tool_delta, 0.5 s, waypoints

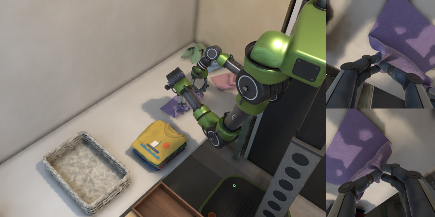R 210 1144 1256, 7 99 -14, 100 -6 7, 0, tips 0 -6 141, 12 8 144, -12 7 144. L 119 1144 1154, 16 99 -6, 20 3 98, 0, tips 0 6 142, 12 -7 145, -12 -7 145. Base. Camera 2050, 1 72 70, 100 -1 0

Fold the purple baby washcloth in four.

R522481516489488501500t500521487i500481491m500483491 L524514516508487499500t500479487i500520490m500519490 B500500500
